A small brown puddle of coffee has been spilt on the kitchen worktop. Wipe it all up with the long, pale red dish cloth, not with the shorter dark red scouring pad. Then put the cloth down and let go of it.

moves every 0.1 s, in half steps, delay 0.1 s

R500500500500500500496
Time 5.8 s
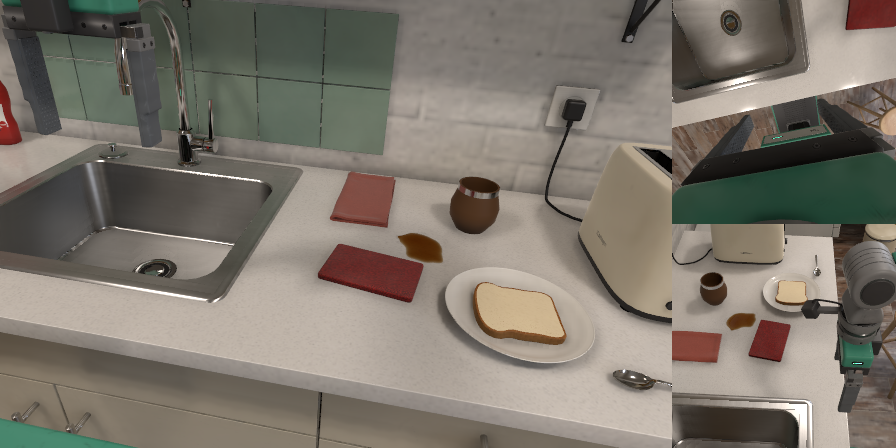C529 R441544368500600500599500483110e436479275

R508504508
R521512521502500500489
R539524537
R554534552504500498481
R568542563506500498500
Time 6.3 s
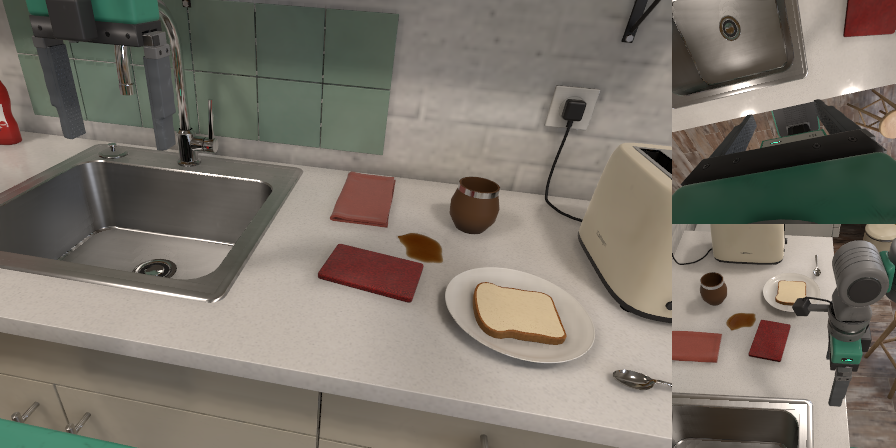C529 R446547373500600501599500484096e435479279

R575546571508500498490
R579548575508502498500
R579548577508502498491
R579550577508500498500
R581550577508500496493
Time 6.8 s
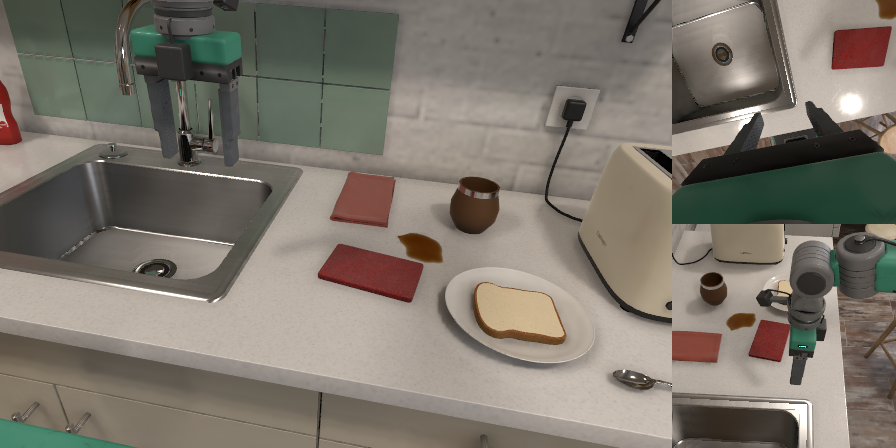C529 R464558390500600506599501483073e438480295

R581550577508500496500
R579548577508502496500
R579548577508502498500
R579548577508500498500
R579550575508500498500
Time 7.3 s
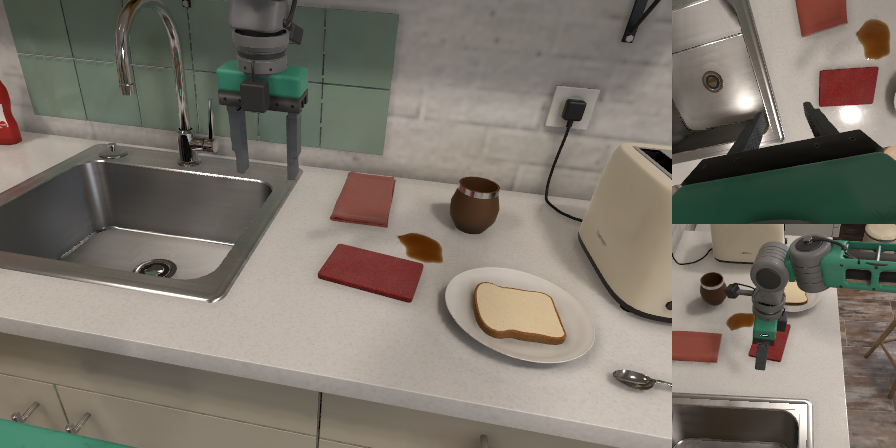C529 R483569407501599510598501482066e447485313

R579550577508500496500
R579550577508502496500
R579552575508502496500
R577558573508500498500
R575562571
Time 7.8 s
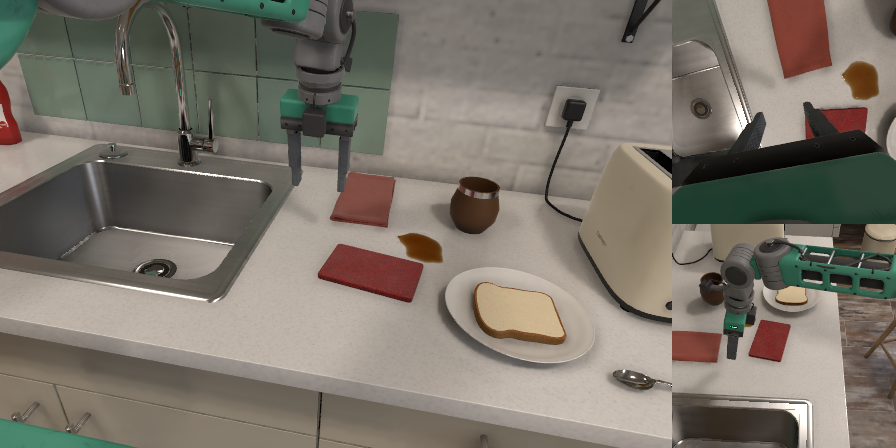C529 R502581425503599515598500482066e459497331

R566560564
R556554554
R542542542
R531532531
R517520519
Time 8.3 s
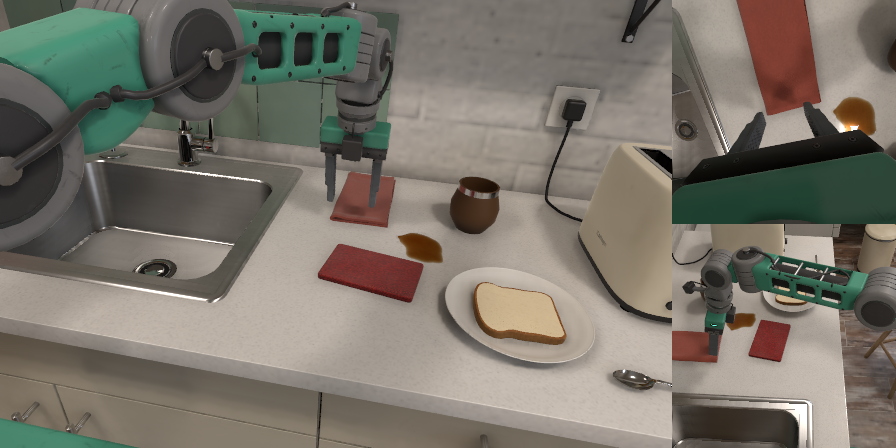C529 R516594437502599516598500482066e470516344

R508510508
hold
hold
hold
R500500502
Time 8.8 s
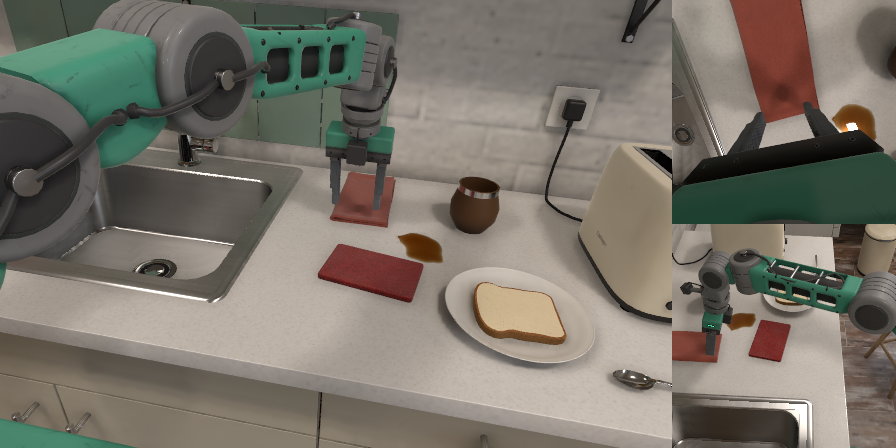C529 R517596439503598517598500482066e471520346

R504502504
R506506506
R508508508
R508506508
R508506508
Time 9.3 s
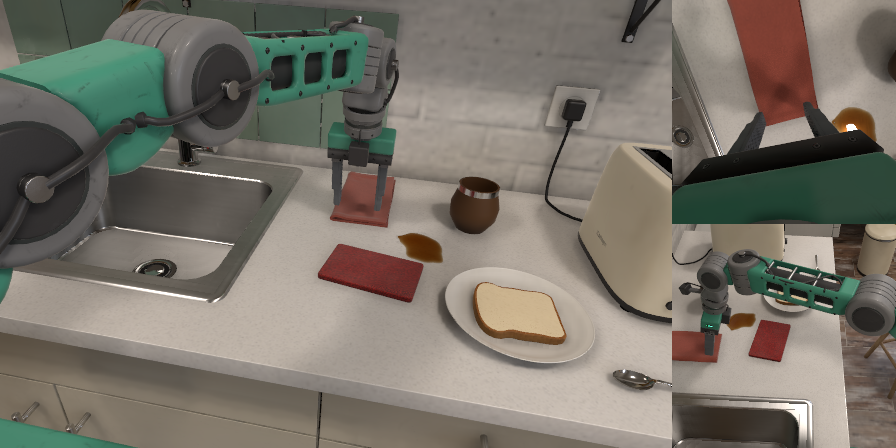C529 R518597440503599517598500482066e472522347

R508506508
R508506510
R506508506
R504510502
R502510502
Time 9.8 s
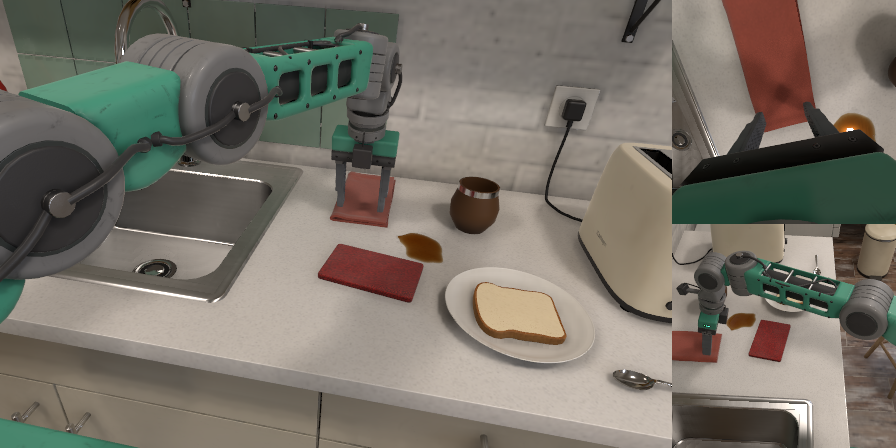C529 R520599442503599517598500482066e474527349

R500514500
R500514500
R498512500
R500512500
R500514500
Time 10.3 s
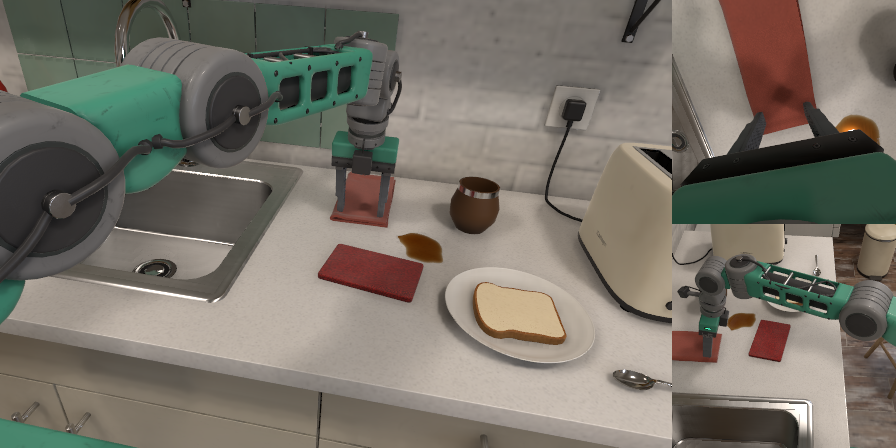C529 R520602442503598517598500482066e474528349

R500514500
R500514500
R500518500
R500500500
hold
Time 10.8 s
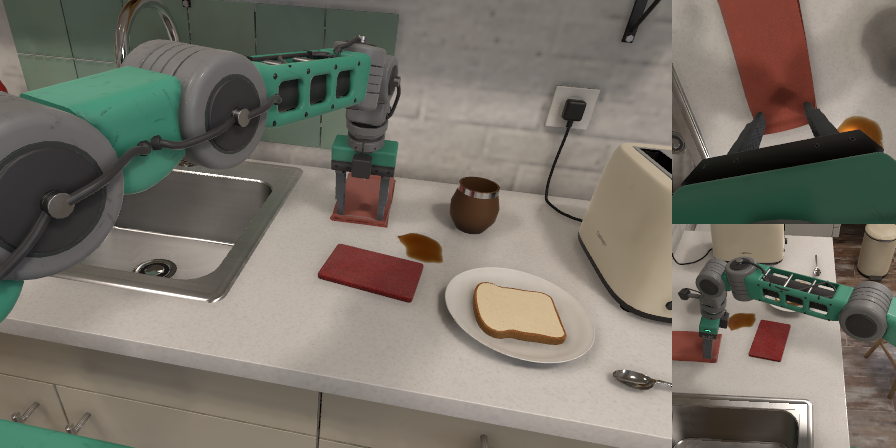C529 R520603442503598518598500482066e474528349

R500500500
hold
hold
hold
R500504500
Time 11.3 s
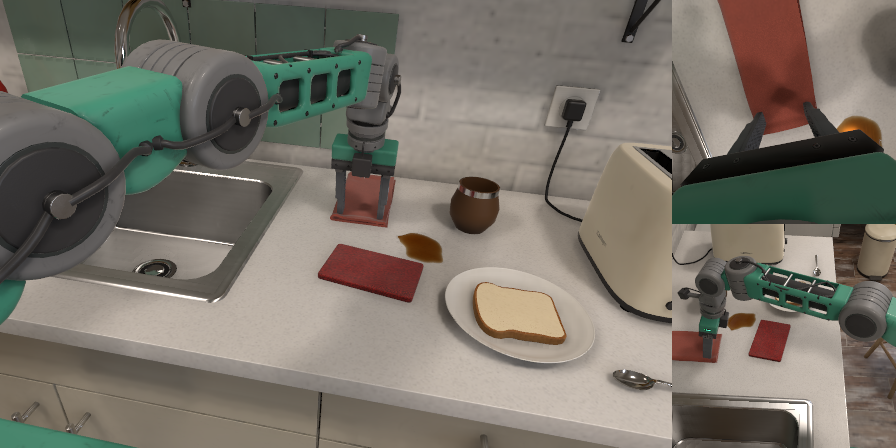C529 R520603442503598517598500482066e474528350

R500506500500500500490
R500506500500500500490
R500506500500500500490
hold
R498504500500500500490
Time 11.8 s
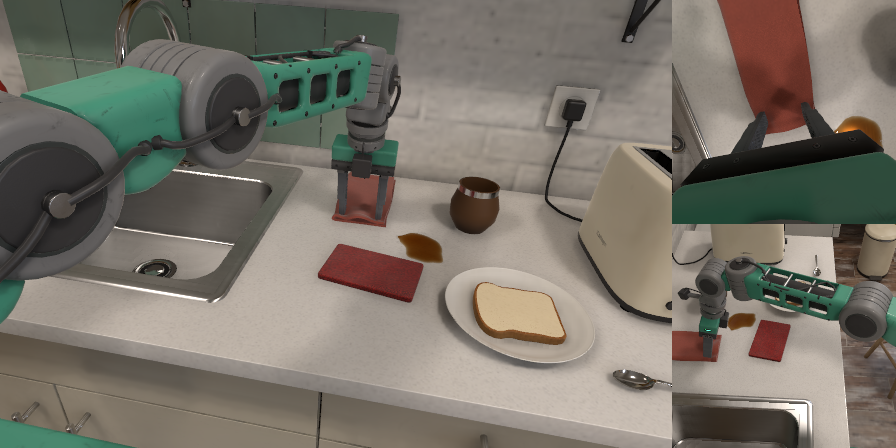C529 R520603442503598517598500482056e474528349

R498504498500500500490
R498506498500500500490
R500504500498500500490
R500504500498500500490
R500506500500500500490
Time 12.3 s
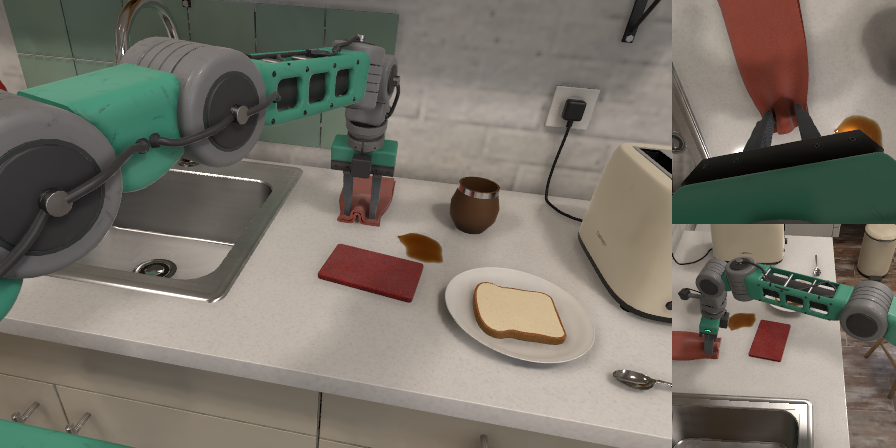C529 R520603442504598517598500482032e473528349

R500504500500500502490
R500504500500500502490
R500506500500500500490
R500504500500500500491
R498506500500500500493
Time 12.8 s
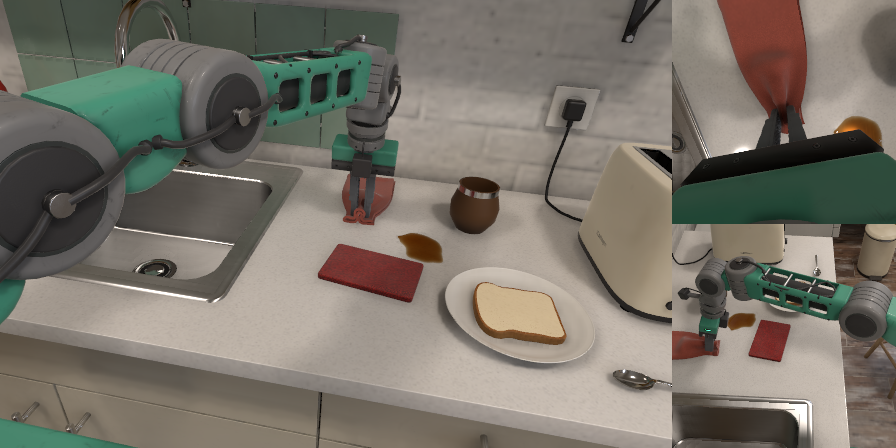C529 R520603442503598517598500482012e474528349

R500506500500500500494
R500502498500500500495
R502482494498494498495
R508458490498484498495
R515436483498472494500
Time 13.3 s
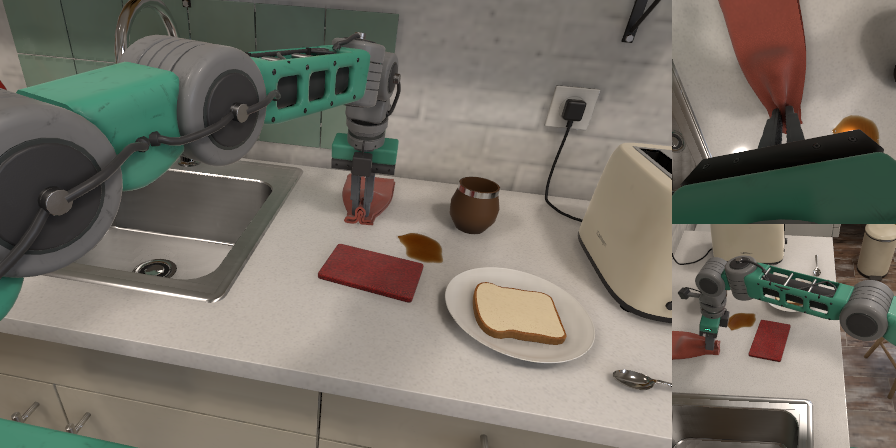C529 R520601442504599517599499485009e473527349

R519430477496468492500
R513452480496476494500
hold
hold
hold
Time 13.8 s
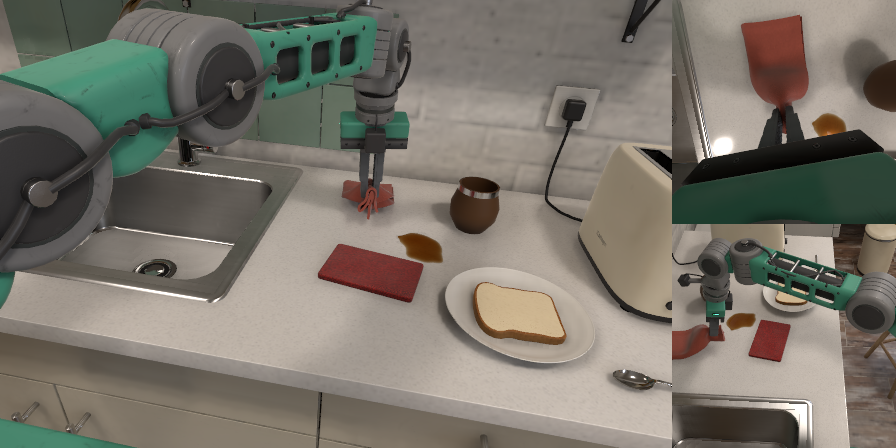C529 R523590438505599516600495502009e473522347

hold
R500500500500498500500
hold
R510500488500492498500
R525500473500482494500
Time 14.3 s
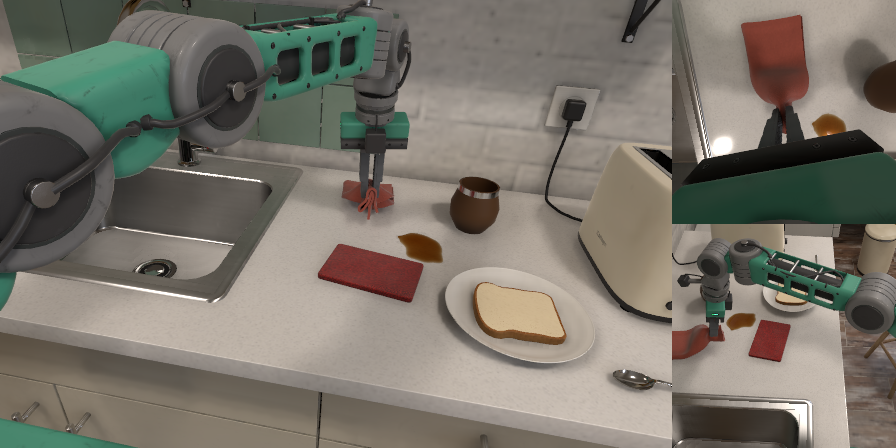C529 R523590438505599516600495502009e474522347

R544500454498472492500
R556502442498464488500
R562504436496460488500
R562502434497460486500
R562502434497458486500
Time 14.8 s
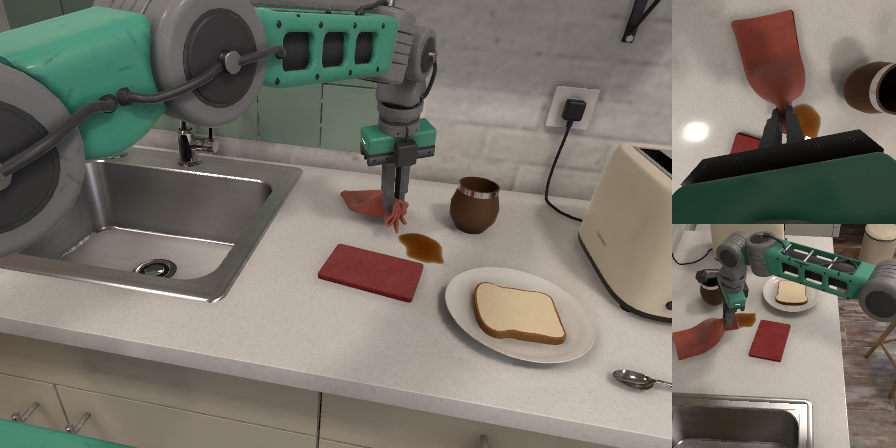C529 R535591426509598517595487528009e475516340

R562502434497458486500
R562508434497458486500
R560520438497460486500
R554532444496460488500
R548542454498462488500
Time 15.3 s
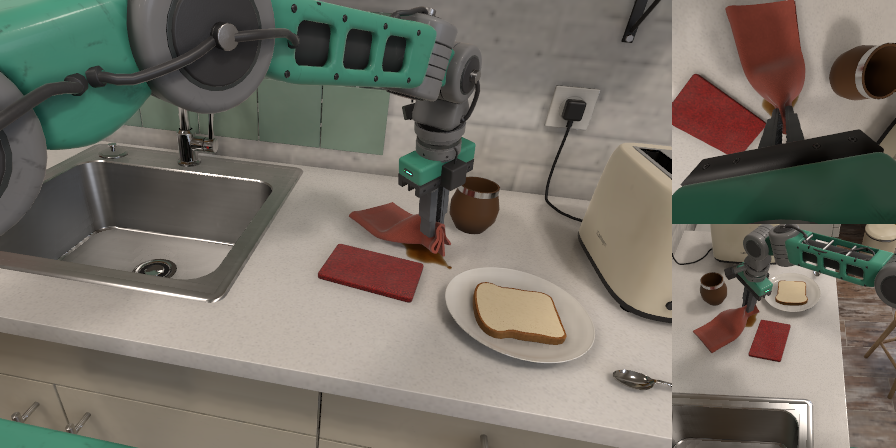C529 R549594410514597518578478558009e478510332

R537544463498468490500
R525538475498476492500
R513524486498484494500
hold
hold
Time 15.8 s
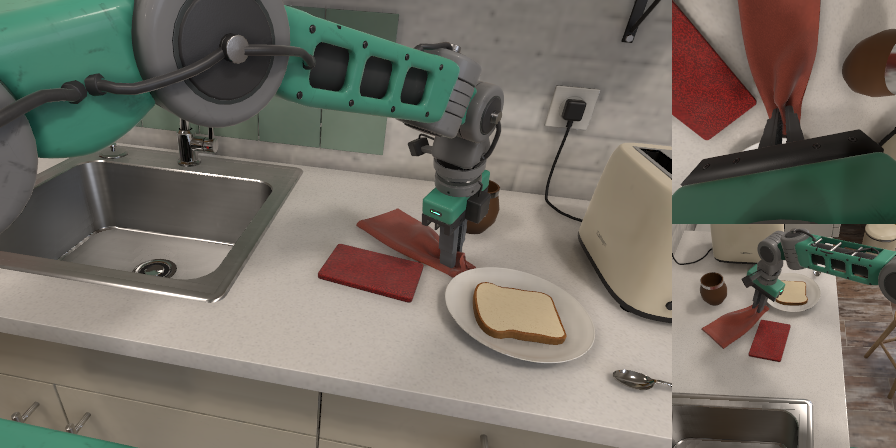C529 R556602404516597520563474574009e481511328

hold
R500502500
R511502514
R529504537
R530504559
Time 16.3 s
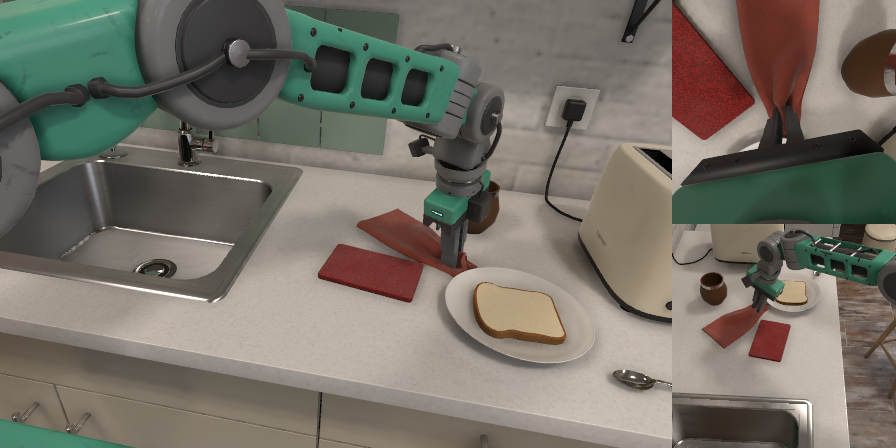C529 R557602405516597520563475574009e481512329

R517504573
R497502576
R483506577
R465504569
R448504556
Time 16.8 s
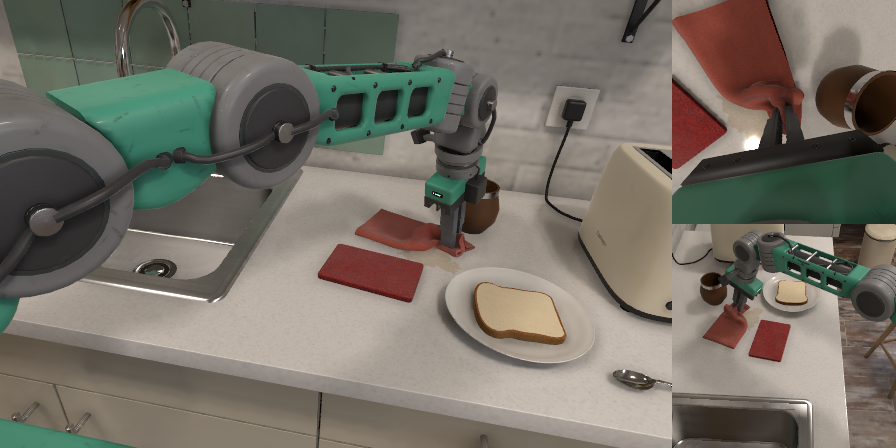C529 R559602421516597519563475574009e486527339

R435504536
R429504513
R432504485
R443504462
R464504447
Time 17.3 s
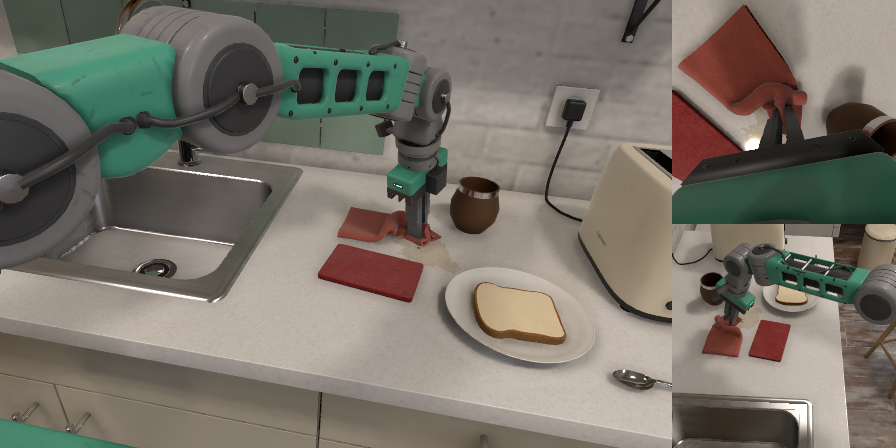C529 R544602426517596520562474574009e478521341

R486504439
R500504438
R506504438
R522504445
R546504454
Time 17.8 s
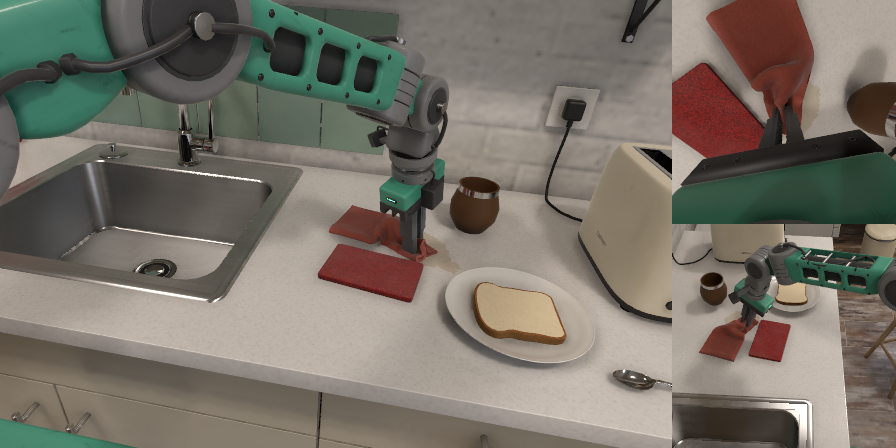C529 R542602412517596520562474574009e474509332

R560506460
R558504458
R557504472
R560504504
R552506542
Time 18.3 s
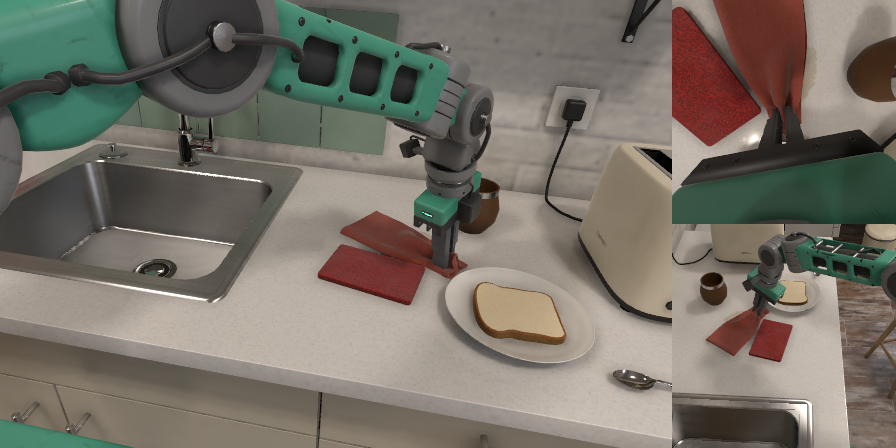C529 R555602404516597520563474574009e479510328

R536504565
R513504575
R497506578
R479506573
R462504565
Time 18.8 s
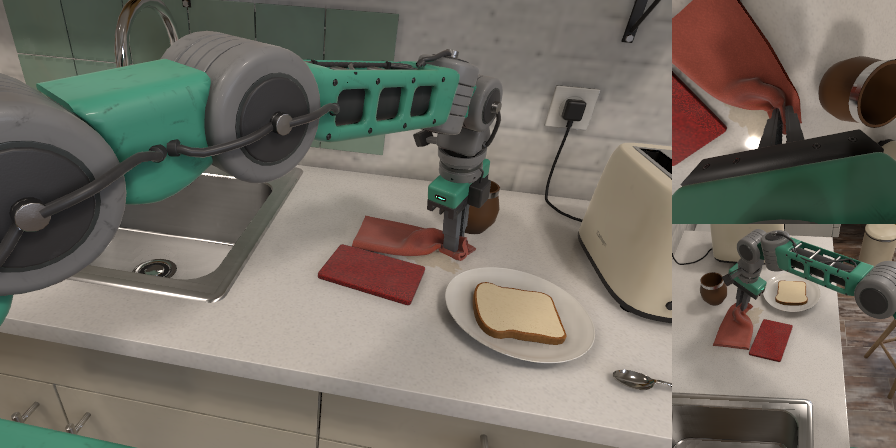C529 R560602419516597519563475574009e486525337

R462504549
R475504527
hold
hold
R498498502500500500500
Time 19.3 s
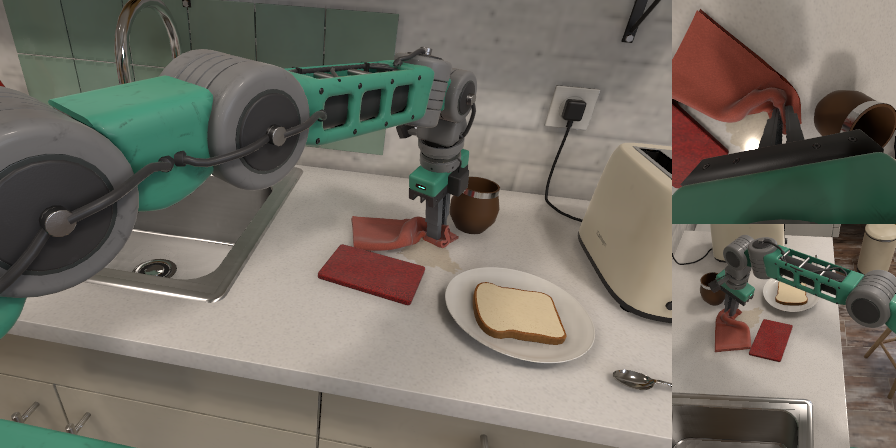C529 R555602426517597520562474574009e483529342

R492492504502508502500
R482484507502518504500
R472472511504528508500
R465462515504534508500
R461458517506538510500
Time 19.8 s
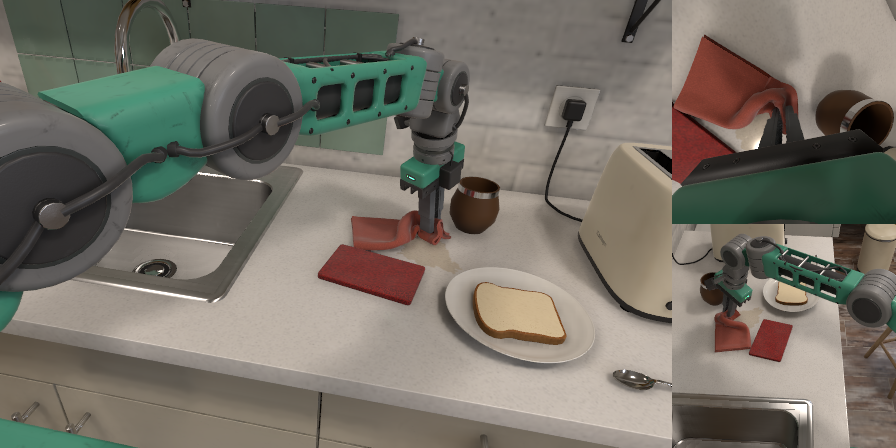C529 R551599428516597519572475565009e482527343

R457462516504540510500
R453470518504540512500
R451474520504540512500
R447482520506540510500
R447490520506540510500
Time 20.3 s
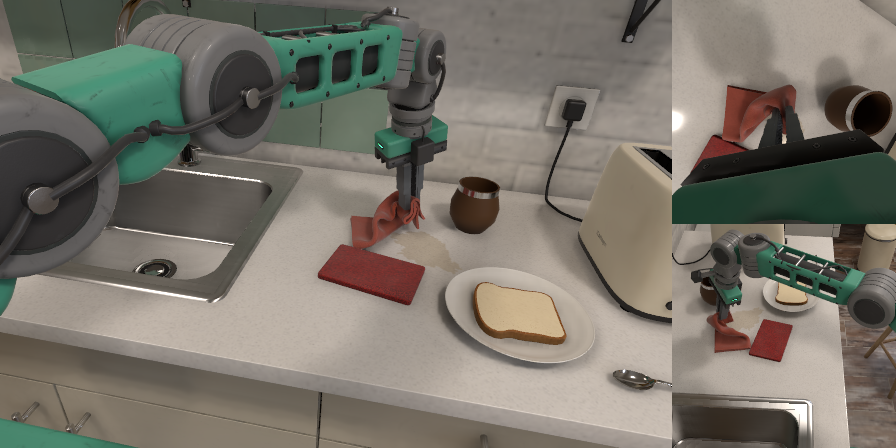C529 R540591433514597518591480537009e477523344

R445500522506540510500
R447508522504540512500
R447516522504540512500
R449520520504540512500
R453524520506538510500
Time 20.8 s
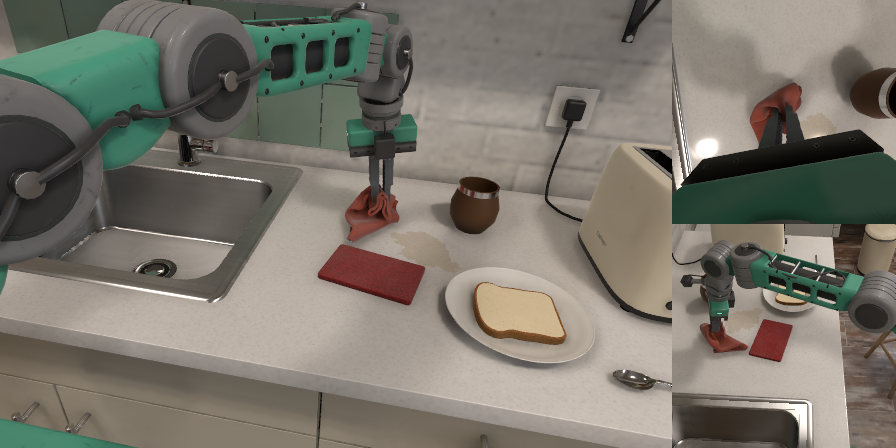C529 R527592438511598518599488505009e472520346

R461524517506534508500
R470522511504526506500
R480514509502518506500
R490508504502510504500
hold
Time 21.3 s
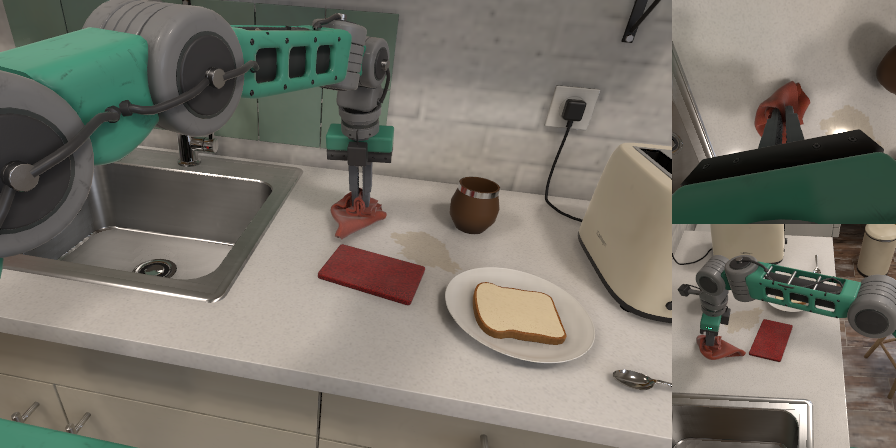C529 R520597441510598518598493482009e469520347

hold
hold
hold
R500500500500500500538
hold
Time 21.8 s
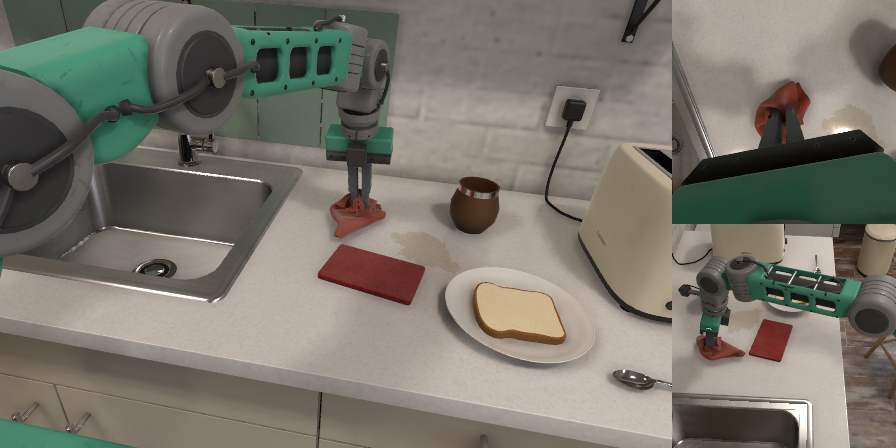C529 R520597441510598519598494482009e469520347

hold
hold
hold
hold
hold
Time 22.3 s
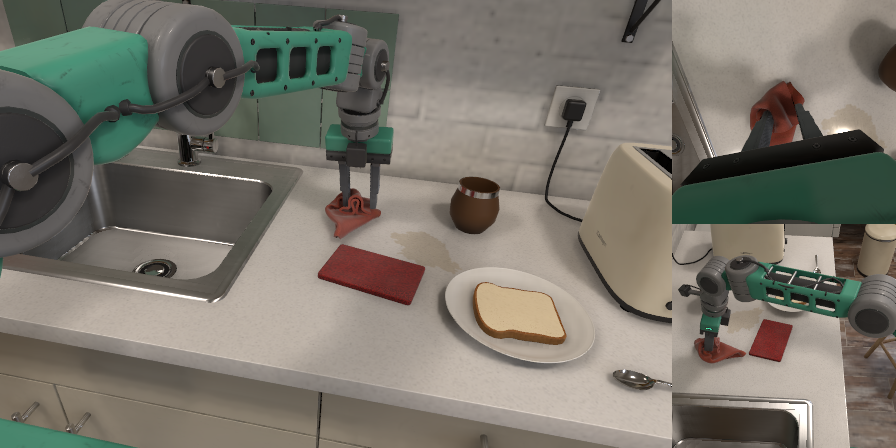C529 R520597441510598519598494482044e469520347

hold
R500492498500500500509
R498474496
R494446490500500500529
R489420482
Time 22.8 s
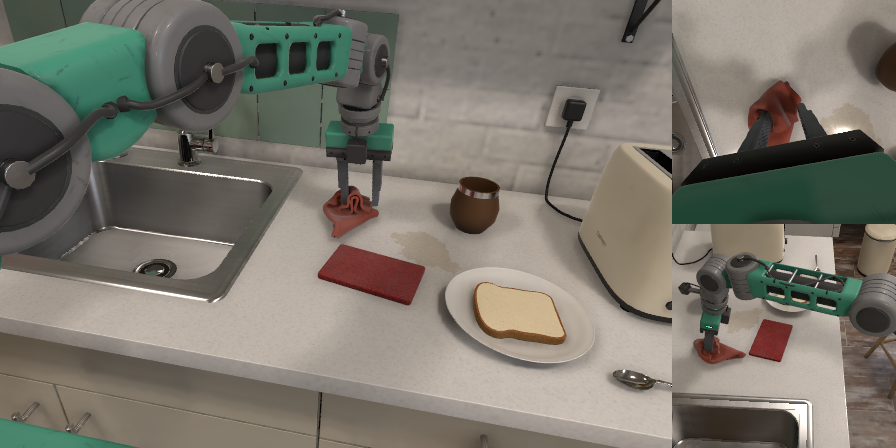C529 R519594441510598519598494482047e469519347

R483406469500500500540
R477402459
R478414457498500500500
R479434461
R485460473
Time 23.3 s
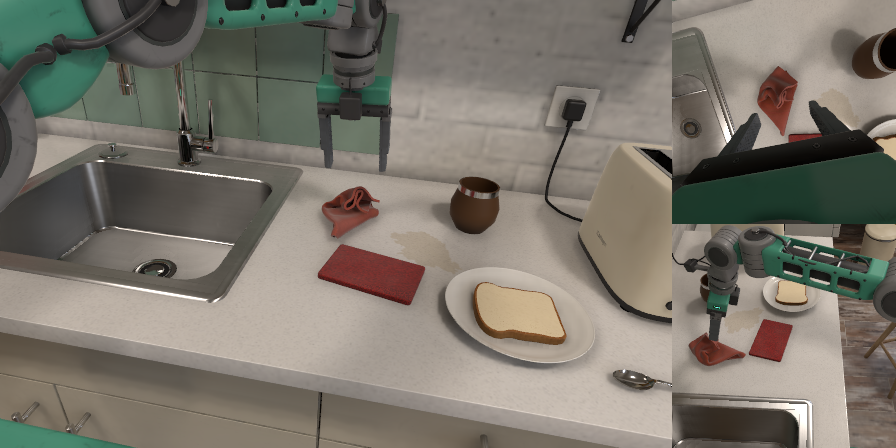C529 R515573433510598519598493482087e465506339

R493482486
hold
hold
hold
hold
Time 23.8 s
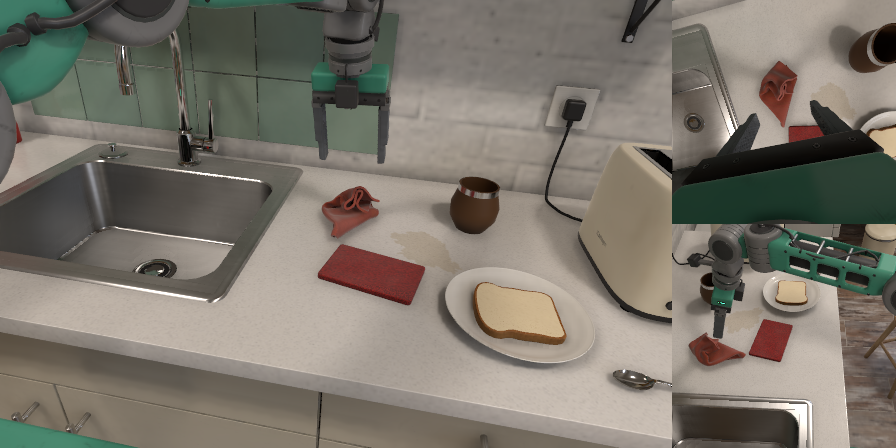C529 R514570430510598518598494482087e463502336

hold
hold
hold
hold
hold
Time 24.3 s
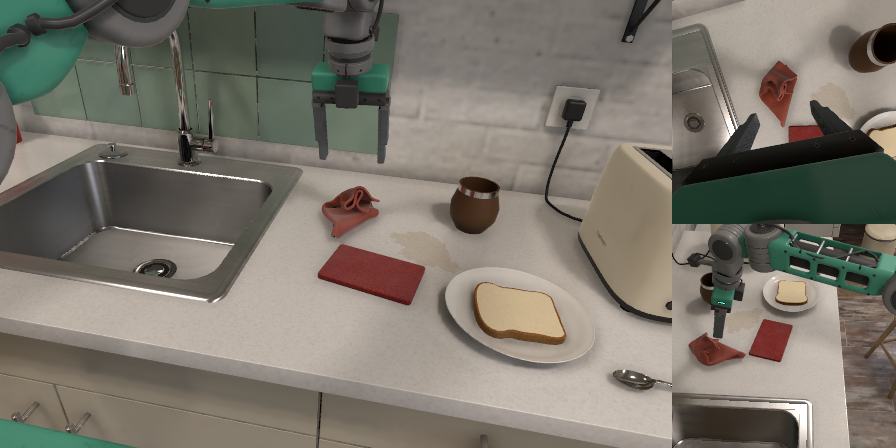C529 R514570430510598518598494482087e463502336

hold
hold
hold
hold
hold
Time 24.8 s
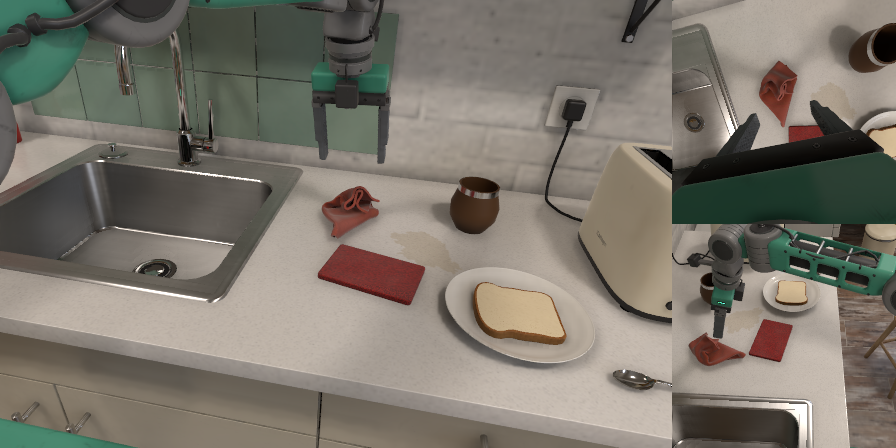C529 R514570430510598518598494482087e463502336

hold
hold
hold
hold
hold
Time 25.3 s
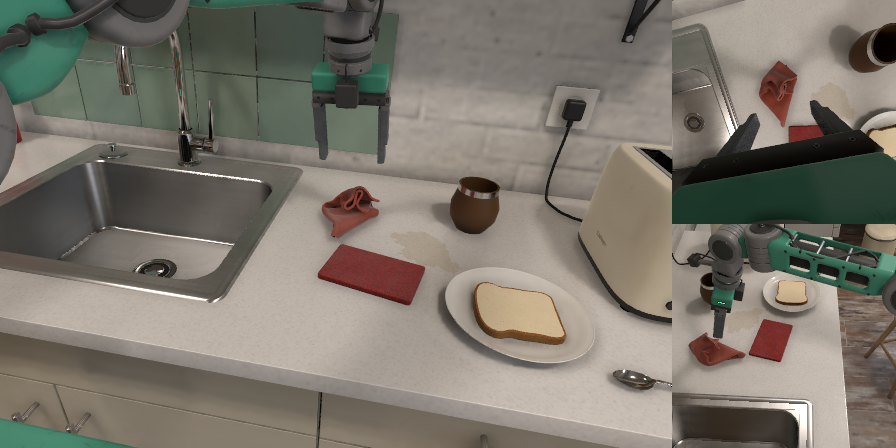C529 R514570430510598518598494482087e463502336

done
